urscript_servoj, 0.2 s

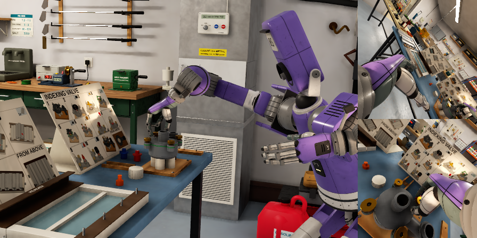R joints 147 56 -97 110 69 -92 82, 556 -257 1003, 0 0 -100, 87 -50 0, 18, tips 15 24 124, 15 70 126, 6 44 74, -10 40 66. L joints -7 61 66 133 107 -47 74, 421 284 1081, 33 -93 -18, -92 -36 17, 96, tips 15 12 123, 21 -106 124, 4 -106 125, -13 -107 122. Torso joints 316. Base. Camera 1173 1318 1373, -40 -90 -18, -92 40 3
servoj([2.5602, 0.9728, -1.6931, 1.9277, 1.2067, -1.6120, 1.4281]) # right
rq_move(207) # right
set_thumb([0.015, 0.024, 0.124]) # right
set_index([0.015, 0.070, 0.126]) # right
set_middle([0.006, 0.044, 0.074]) # right
set_ring([-0.010, 0.040, 0.066]) # right
servoj([-0.1145, 1.0636, 1.1473, 2.3181, 1.8688, -0.8122, 1.2967]) # left
rq_move(0) # left
set_thumb([0.015, 0.012, 0.123]) # left
set_index([0.021, -0.106, 0.124]) # left
set_middle([0.004, -0.106, 0.125]) # left
set_ring([-0.013, -0.107, 0.122]) # left
set_torso([0.316])
set_base([0.000, 0.000, 0.0000])

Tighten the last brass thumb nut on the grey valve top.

servoj([2.5934, 0.9984, -1.7138, 1.9988, 1.2242, -1.6262, 1.4685]) # right
rq_move(234) # right
servoj([-0.1152, 1.0605, 1.1479, 2.3205, 1.8685, -0.8129, 1.2958]) # left
set_base([0.000, 0.000, 0.0004])
